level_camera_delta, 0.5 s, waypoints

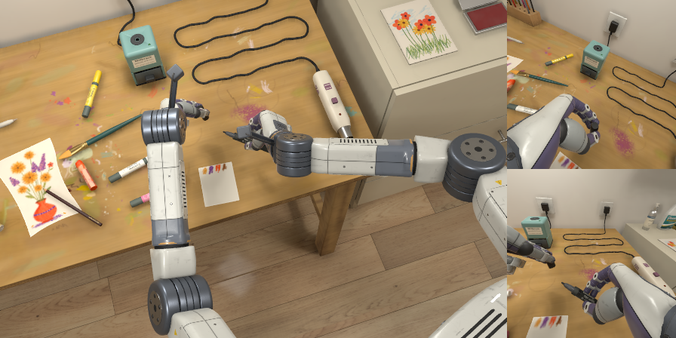R -49 1107 594, -50 86 8, 18 1 98, 10, tips 15 33 124, 24 57 125, 7 58 125, -10 43 56, -22 42 51. L -158 1064 645, 61 70 37, 77 -40 -50, 8, tips 15 -35 124, 24 -57 125, 7 -58 125, -10 -42 56, -22 -42 51. Camera 1943, -3 90 43, 100 4 0

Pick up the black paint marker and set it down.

R486487479494535526491t503525490i497488495m499488495r500500500l500500500 L519466482480503489492t503477490i497514494m499511495r501501500l501501501
